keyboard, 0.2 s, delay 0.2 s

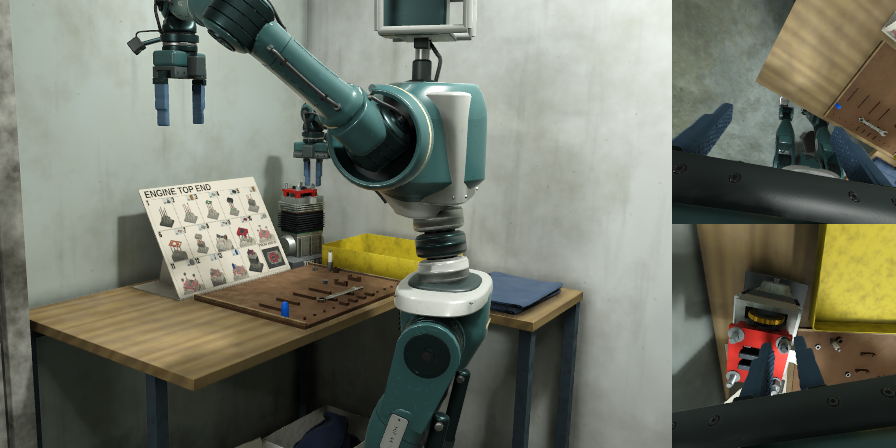R -66 261 2164, 0 100 0, 93 0 -36, 24. L -288 47 1348, 0 100 0, 34 0 94, 110. Base. Camera 1330, 0 18 98, 100 -2 0

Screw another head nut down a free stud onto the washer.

R> q23
